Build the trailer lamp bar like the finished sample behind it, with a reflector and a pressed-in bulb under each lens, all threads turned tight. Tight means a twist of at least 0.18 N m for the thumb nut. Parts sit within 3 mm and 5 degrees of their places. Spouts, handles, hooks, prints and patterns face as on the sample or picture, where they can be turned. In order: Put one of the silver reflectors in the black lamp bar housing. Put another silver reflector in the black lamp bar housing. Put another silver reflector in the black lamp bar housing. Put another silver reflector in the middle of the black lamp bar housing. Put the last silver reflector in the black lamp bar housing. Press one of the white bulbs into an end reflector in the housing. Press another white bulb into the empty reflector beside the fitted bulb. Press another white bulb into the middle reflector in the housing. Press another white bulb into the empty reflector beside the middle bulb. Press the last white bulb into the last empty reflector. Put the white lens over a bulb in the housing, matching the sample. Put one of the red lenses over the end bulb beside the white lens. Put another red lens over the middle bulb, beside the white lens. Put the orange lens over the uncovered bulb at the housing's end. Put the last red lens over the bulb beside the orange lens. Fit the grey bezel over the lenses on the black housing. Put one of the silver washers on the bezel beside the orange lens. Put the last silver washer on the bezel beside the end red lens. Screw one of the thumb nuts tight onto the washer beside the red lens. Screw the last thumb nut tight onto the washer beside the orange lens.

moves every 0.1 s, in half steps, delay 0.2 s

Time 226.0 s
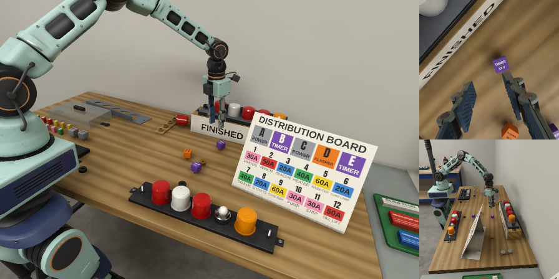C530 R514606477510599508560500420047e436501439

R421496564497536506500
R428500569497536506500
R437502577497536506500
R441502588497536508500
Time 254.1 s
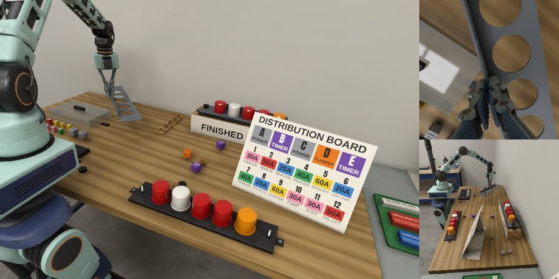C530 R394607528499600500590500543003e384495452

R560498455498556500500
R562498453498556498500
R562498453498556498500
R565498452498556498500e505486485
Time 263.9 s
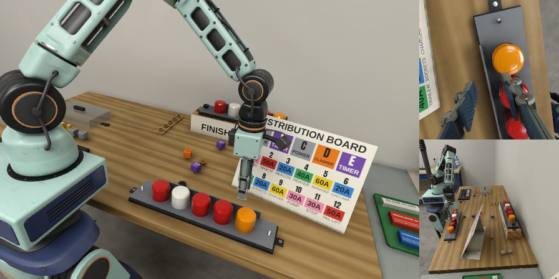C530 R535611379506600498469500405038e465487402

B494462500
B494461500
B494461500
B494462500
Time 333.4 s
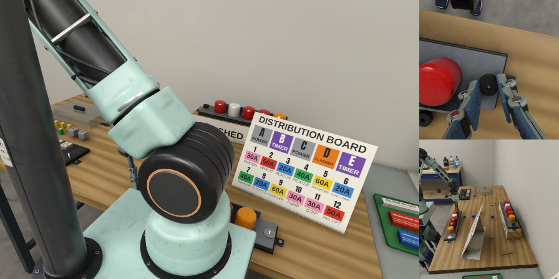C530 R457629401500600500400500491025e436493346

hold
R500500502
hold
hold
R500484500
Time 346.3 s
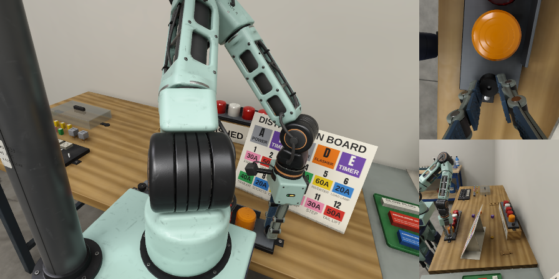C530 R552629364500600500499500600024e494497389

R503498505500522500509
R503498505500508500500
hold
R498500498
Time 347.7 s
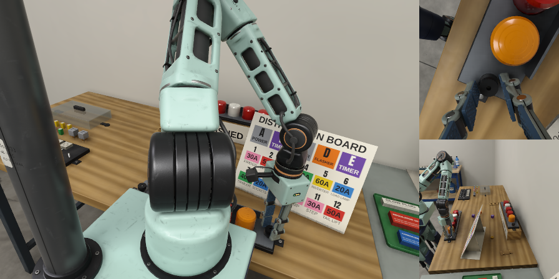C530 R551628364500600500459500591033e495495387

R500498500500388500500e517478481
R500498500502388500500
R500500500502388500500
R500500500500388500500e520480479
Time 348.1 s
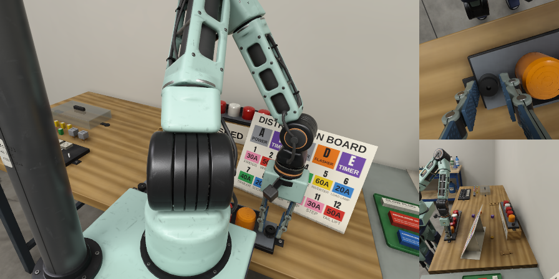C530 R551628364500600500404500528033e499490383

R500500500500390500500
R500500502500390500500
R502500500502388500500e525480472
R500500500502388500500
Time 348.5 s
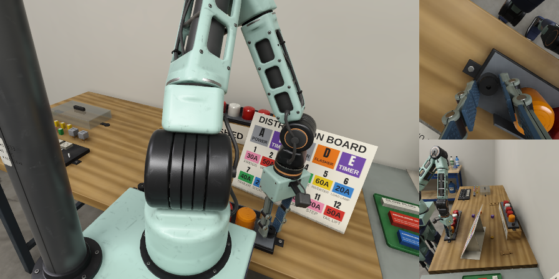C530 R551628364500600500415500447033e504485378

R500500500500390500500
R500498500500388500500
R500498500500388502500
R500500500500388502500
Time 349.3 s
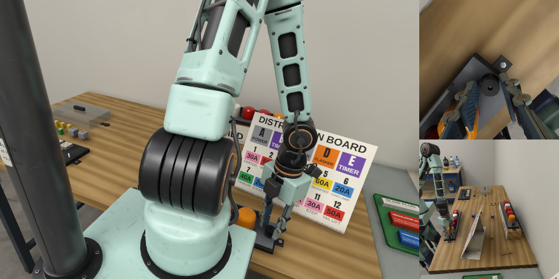C530 R552628364500600500556500417033e516478365

R500500500500388500500
R500500500502390502500
R500500500502392502500
R500500500500390500500
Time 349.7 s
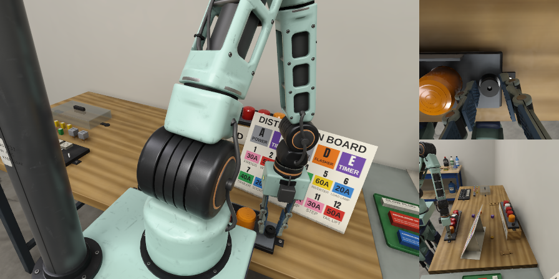C530 R552628364500600500600500499033e521476359

R500498500500390500500e511498482
R500498500502390500500
R500500500502390500500
R500500498500390500500
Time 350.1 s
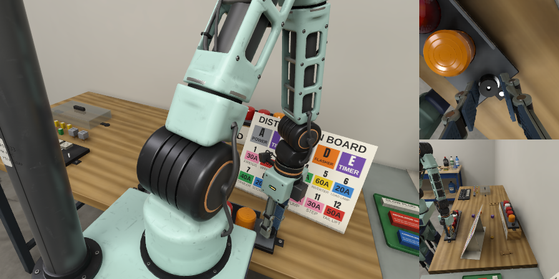C530 R552628364500600500567500574033e526475353

R500500500500392502500
R500500500500398502500
R502500500500438500500
R500500500502480500500
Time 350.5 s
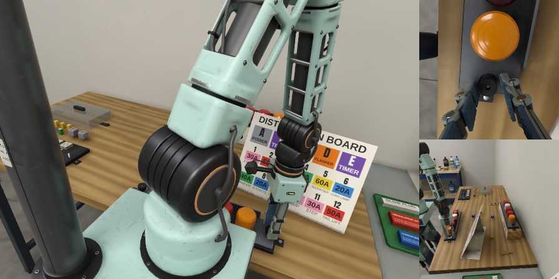C530 R552628364500600500489500599033e530474348

hold
R500500500500500500500
hold
hold
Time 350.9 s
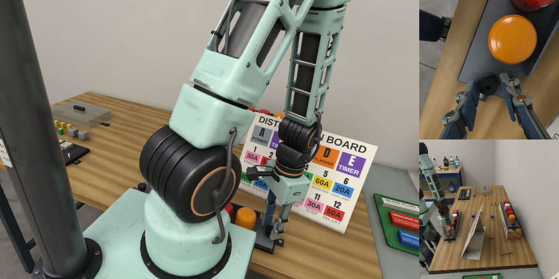C530 R552628364500600500471500596033e532474346

R500500498500502500487
R498500498500504500500
hold
R500500500500508500500
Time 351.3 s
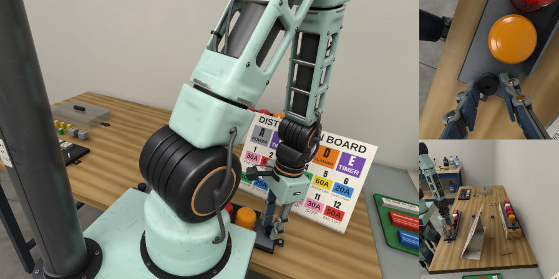C530 R552628364500600500471500596029e531474346

R500500500500546500500
R498500500500586500493
R498500502498606500504
R498500502498610500500
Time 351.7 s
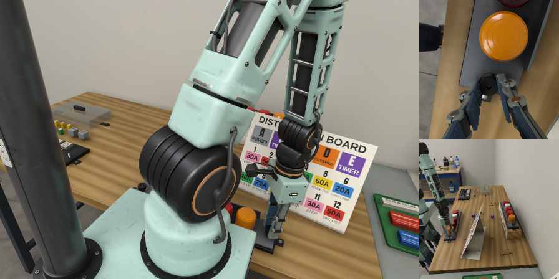C530 R552628364500600500487500599025e531474347

R498500502498612500500
R498500502498612500500
R498500502498610500500
R498500502500612500500
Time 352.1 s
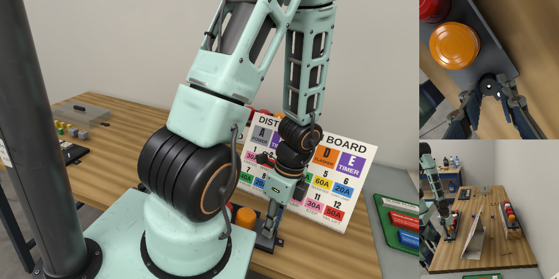C530 R552628364500600500572500569024e527474351

R498500502500610500500
R498500502498612500500
R498500502498610500500e473508532
R500500502500610500500
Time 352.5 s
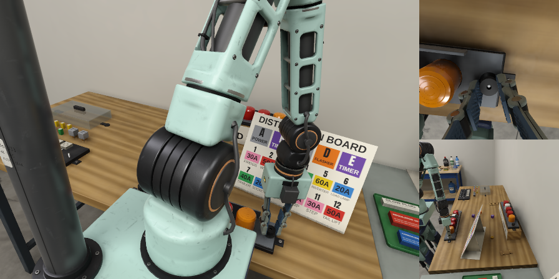C530 R552628364500600500600500491024e524475355

R500500502500610500500
R500500502500612500500e470512534
R500500502498612500500
R500500502498610500500
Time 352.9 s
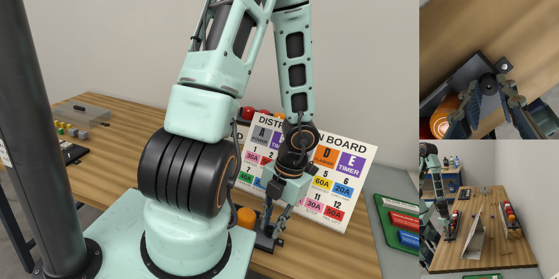C530 R552628364500600500559500420024e519477361

R500500502498610500500
R500500500498612500500
R500500500498610498500
R500502500498612500500
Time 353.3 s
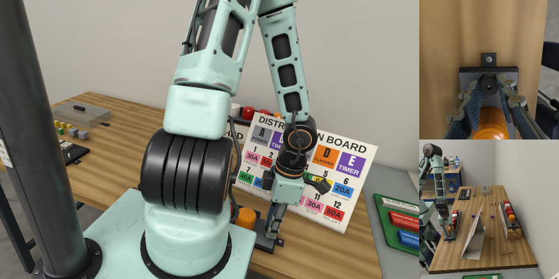C530 R552628364499600500489500401024e512480369

R500502500498610500500e470522536
R498500500498610500500
R498502500498610500500
R498502500498610500500e473524530
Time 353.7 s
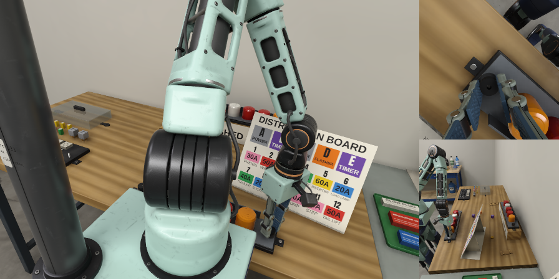C530 R552628364500600500412500452024e507483375

R498502500498612500500
R498502500498610500500e475526528
R498500500500612500500
R498500500500610500500e478526523
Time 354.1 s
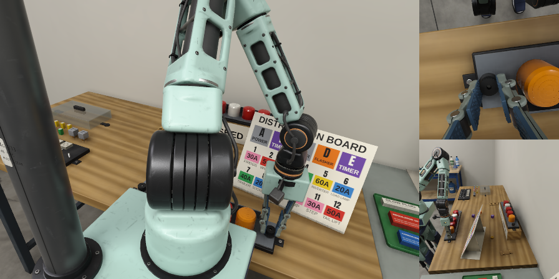C530 R552628364500600500406500534024e501488381

R498502500498612502500
R498502500498612502500
R498502500498614500500
R498500500498602500510e483522516
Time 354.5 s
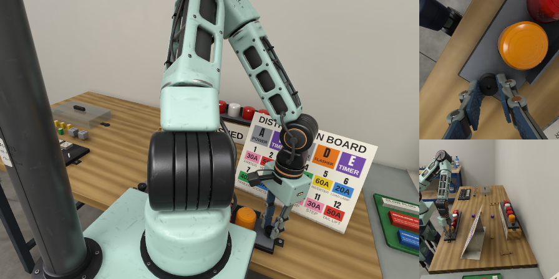C530 R552628364500600500464500593024e496493386

R498500500500566500508
R498500500500524500500
hold
hold
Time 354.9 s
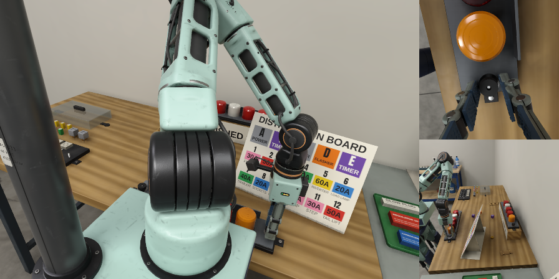C530 R551628364500600501523499597032e493497389

hold
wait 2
R502502500500454500500
R502500500500406500500
R502500500500390500500e513482484
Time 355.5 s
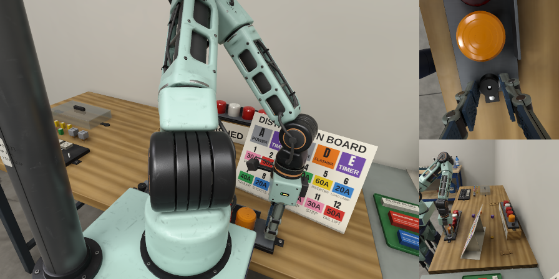C530 R551628363500600500523500597033e493497389

R500500500500388500500
R500500500500390500500
R500500500502388500500e519478483
R500500500502390500500
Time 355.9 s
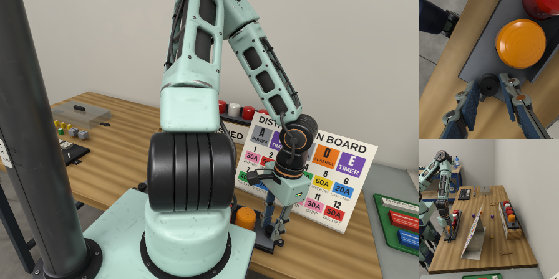C530 R552629364500600500449500586033e497493386

R498500500500388500500
R500498500500390500500
R500500500500390500500
R500500500500390500500e524482476
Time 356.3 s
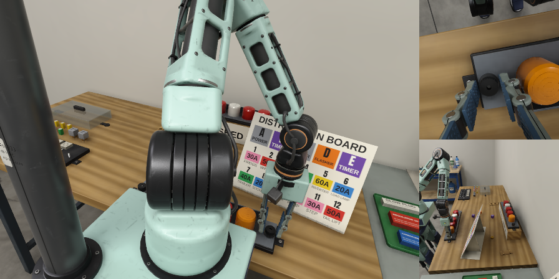C530 R552629364500600500402500518033e501488381

R500500500502390502500
R500500500502390502500
R500500500500390500500
R498500500500390500500e521484473
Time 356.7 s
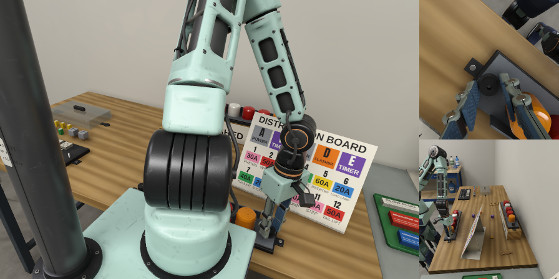C530 R552628364500600500421500438033e507483375

R498500500502388500500
R500500500502388500500
R502500500500390500500
R500500500500392500500e520492479
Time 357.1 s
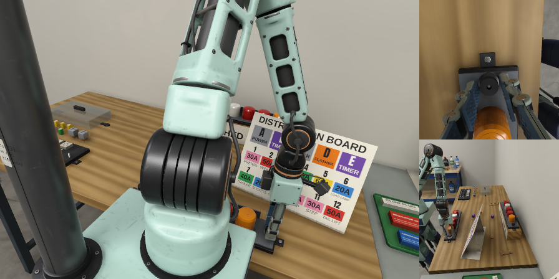C530 R551629364500600500495500400032e513479368

R500500500500388500500
R500500500500388502500
R500500500500390502500
R500500500502388500500
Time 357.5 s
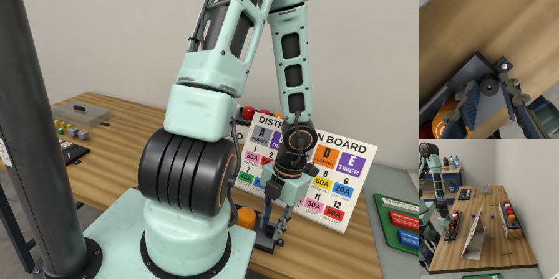C530 R552628364500600500572500430033e518477362

R500500500502390500500
R500500498500392500500
R500500500500390500500
R498500500502392502500
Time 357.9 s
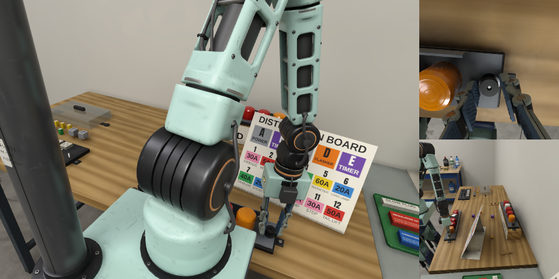C530 R552628364500600500600500508032e524475356

R500500500502392502500e515498482
R502500500500392500500
R500500500500388500500
R500500500502390500500
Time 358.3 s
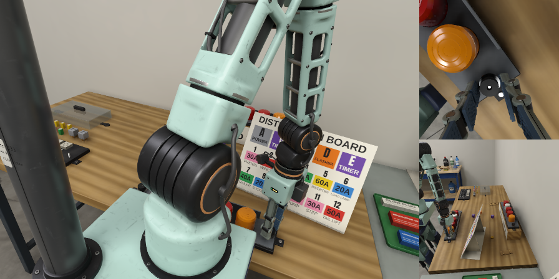C530 R552629364500600500560500580033e528475351

R500500500502398500500
R498500500500436500500
R500500500500478500488
R500500500500496500500
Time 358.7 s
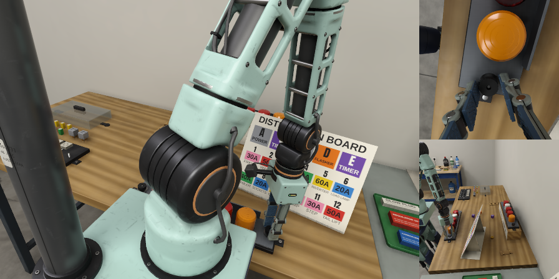C530 R552628364500600500482500598033e531475347

hold
R500500500500500500500
hold
R500500500500500500493
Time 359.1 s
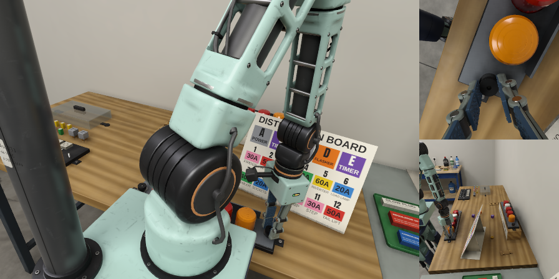C530 R552628364500600500471500596025e532475346

R500500500500500500504
R500500500500508500500
R500500500500548500500
R500500500500590500500
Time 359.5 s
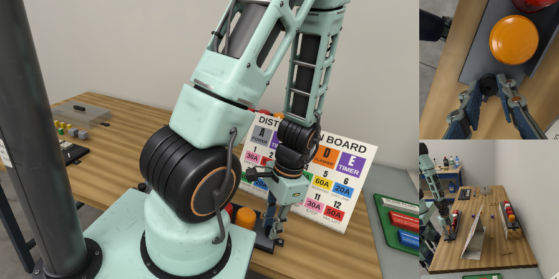C530 R552629364500600500471500596025e532475346

R500500500498608500500
R500500500498608500500
R500500500498612500500
R500500500498612500500
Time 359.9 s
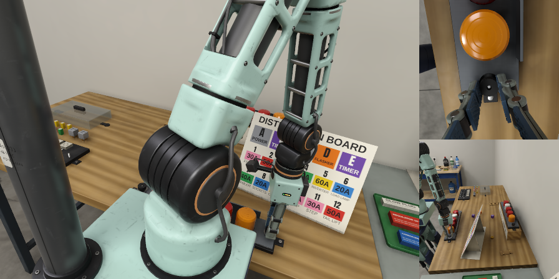C530 R552629364500600500517500599025e530475349

R500500500498610500500
R500500500498612500500
R498500500498610500500
R498500500500610500500
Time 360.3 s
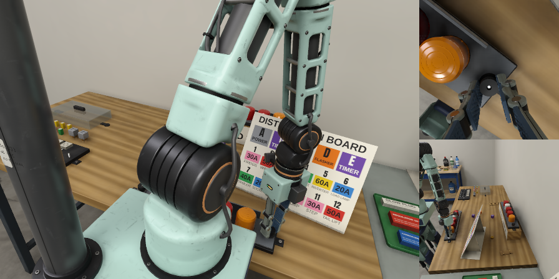C530 R552629364500600500590500543025e526475353

R498500500500612500500
R500500500498610500500e472508534
R500500502498610500500
R500500500498610500500
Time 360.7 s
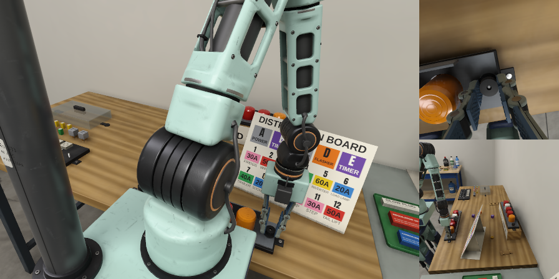C530 R552629364500600501592500460025e522476357

R500500500498612500500
R500500500498610500500e468514535
R500500500498612500500
R500500500498610500500
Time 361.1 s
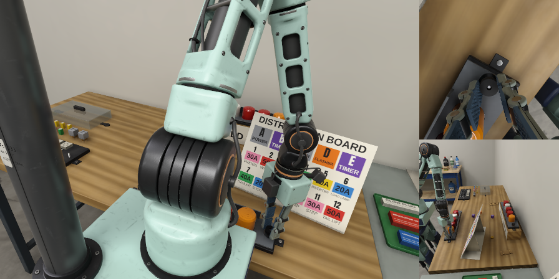C530 R552629364500600500531500405025e517478364

R500500500498610500500
R500500500498612500500
R500500500498614500500e464524537
R500500500498610500500
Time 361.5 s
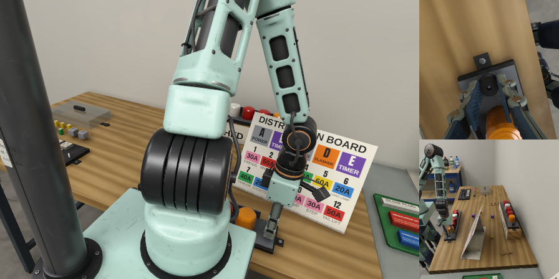C530 R552629364500600501449501414025e511481371

R500500500498608500500
R500500500498612500500
R500500500498612500500
R500500500498612500500e475526530
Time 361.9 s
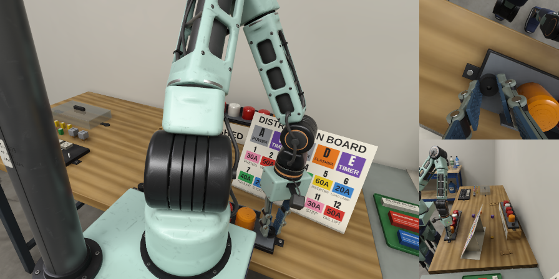C530 R552629364500600500402500482025e504486378

R500500500500612500500
R500500500498610500500
R500500500498612500500e476524521
R500500500498612500500
